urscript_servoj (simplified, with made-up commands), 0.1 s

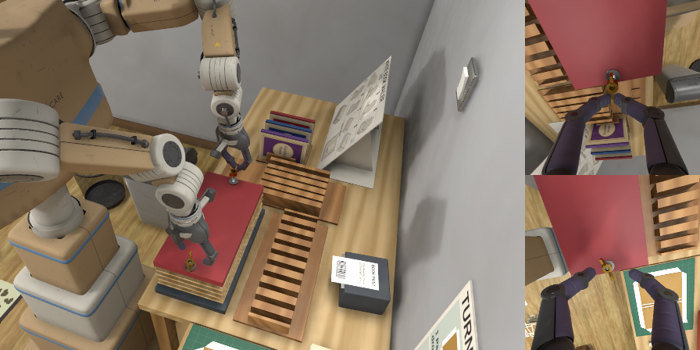R joints 113 -9 -135 79 -37 30 -161, 420 -33 186, -1 11 -99, 97 -22 -3, 49, tips 0 -33 146, 0 33 147. L joints 107 24 -122 102 -71 4 157, 400 271 178, 6 17 -98, -99 14 -3, 0, tips 0 8 145, 0 -7 146. Torso joints 589. Base. Camera 680 -473 914, -19 69 -69, 94 32 6
right: servoj([1.9674, -0.1629, -2.3632, 1.3856, -0.6398, 0.5161, -2.8134])
right: rq_move(155)
right: set_thumb([0.000, -0.033, 0.146])
right: set_index([0.000, 0.033, 0.147])
left: servoj([1.8622, 0.4245, -2.1219, 1.7878, -1.2471, 0.0619, 2.7461])
left: rq_move(255)
left: set_thumb([0.000, 0.008, 0.145])
left: set_index([0.000, -0.007, 0.146])
set_torso([0.589])
set_base([0.000, 0.000, 0.0000])

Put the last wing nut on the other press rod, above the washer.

right: rq_move(154)
right: set_thumb([0.000, -0.034, 0.146])
left: servoj([1.8383, 0.4264, -2.1271, 1.7861, -1.2316, 0.0338, 2.7475])
left: set_thumb([0.000, -0.002, 0.141])
left: set_index([0.000, 0.007, 0.139])
